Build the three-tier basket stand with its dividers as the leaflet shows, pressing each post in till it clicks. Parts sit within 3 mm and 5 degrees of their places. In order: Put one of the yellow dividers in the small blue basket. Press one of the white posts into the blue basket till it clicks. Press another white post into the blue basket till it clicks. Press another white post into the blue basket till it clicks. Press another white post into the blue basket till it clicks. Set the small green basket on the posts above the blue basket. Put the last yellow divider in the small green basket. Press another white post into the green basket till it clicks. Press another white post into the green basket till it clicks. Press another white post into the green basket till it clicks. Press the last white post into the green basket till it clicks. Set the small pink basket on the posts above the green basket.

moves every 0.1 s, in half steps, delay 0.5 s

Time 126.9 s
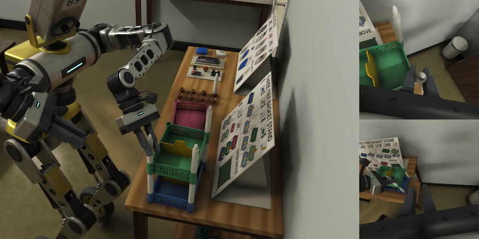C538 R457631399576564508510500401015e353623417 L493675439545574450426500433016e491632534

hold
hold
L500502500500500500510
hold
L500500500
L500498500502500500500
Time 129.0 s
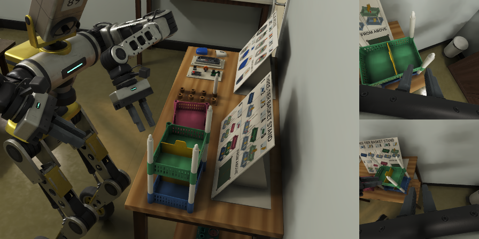C538 R457631398576564508510500401015e353623417 L488664459546575453429500430026e496624549

L545514607502482502500e508516598
L547514606502482502503e500518601
L549514606502480500500
L549512604502480500500
L549514604500480502500
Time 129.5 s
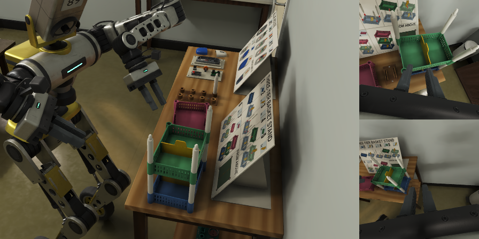C538 R457631398576564508510501401015e353623417 L497667488552575459439499421029e502625574

L551516604500480502500
L551516602502480500500e465534596
L551518600502482500500
L551520600500482500500
L553524602500480502500
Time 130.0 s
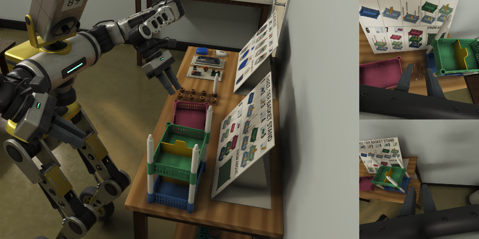C538 R457631398576564508510500401015e353623417 L510670516558576469453499411032e500632602

L553524600502480500500
L552526598502482500500
L550528598500484500500
L550530598500484500500
L552532596500484500500
